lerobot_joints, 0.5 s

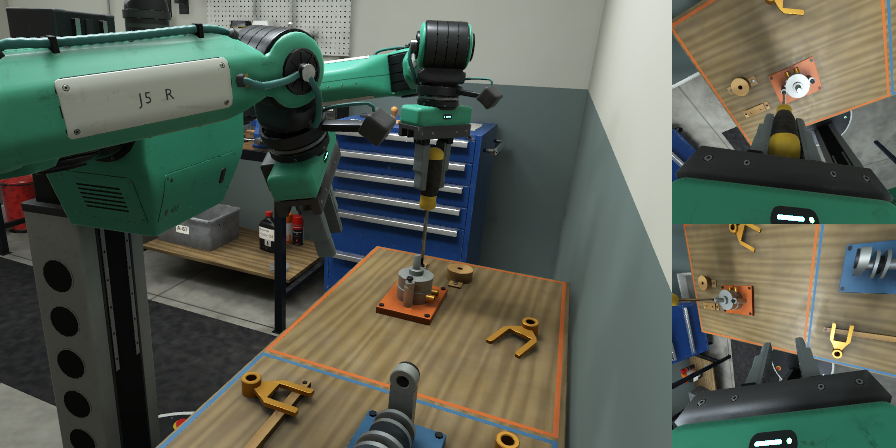R joints 102 72 -88 130 105 -73 55, 453 -240 195, 16 39 -91, 10 -92 -38, 32. L joints 100 24 -85 101 -79 97 -144, 538 41 207, -1 0 -100, -66 -75 0, 29. Torso joints 602. Base. Camera 615 -777 398, -26 91 -32, 96 29 4
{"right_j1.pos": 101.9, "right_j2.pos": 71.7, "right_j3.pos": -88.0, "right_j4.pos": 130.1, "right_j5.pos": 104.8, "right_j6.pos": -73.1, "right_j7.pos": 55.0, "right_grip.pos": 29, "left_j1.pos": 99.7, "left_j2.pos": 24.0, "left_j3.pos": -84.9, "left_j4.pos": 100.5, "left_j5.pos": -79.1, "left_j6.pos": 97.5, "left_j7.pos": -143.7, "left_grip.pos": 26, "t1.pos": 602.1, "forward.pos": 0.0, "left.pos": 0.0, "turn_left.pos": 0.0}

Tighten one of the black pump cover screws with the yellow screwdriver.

{"right_j1.pos": 102.1, "right_j2.pos": 71.7, "right_j3.pos": -87.9, "right_j4.pos": 130.1, "right_j5.pos": 105.0, "right_j6.pos": -73.2, "right_j7.pos": 55.0, "right_grip.pos": 29, "left_j1.pos": 101.6, "left_j2.pos": 24.4, "left_j3.pos": -86.0, "left_j4.pos": 100.4, "left_j5.pos": -77.1, "left_j6.pos": 96.4, "left_j7.pos": -128.2, "left_grip.pos": 0, "t1.pos": 600.9, "forward.pos": 0.0, "left.pos": 0.1, "turn_left.pos": 0.0}
